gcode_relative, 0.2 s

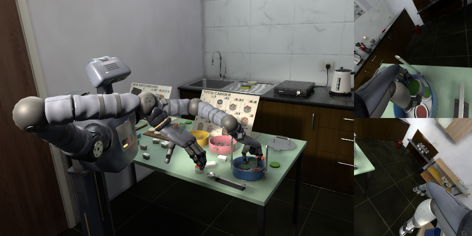R 463 -270 324, 0 0 -100, 100 0 0, 96, tips 15 -12 123, 21 106 124, 4 106 125, -13 107 122, -28 104 102. L 656 198 94, 0 0 -100, -92 -39 0, 27, tips 15 -17 124, 15 -73 125, 6 -45 62, -10 -43 56, -22 -42 51. Base. Camera 696 -1060 764, -28 90 -33, 96 28 -7

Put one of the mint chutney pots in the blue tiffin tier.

T2 G91 G1 X-0.1 Y-0.4 Z-25.1 A0.0 B0.0 C0.0 S11.9
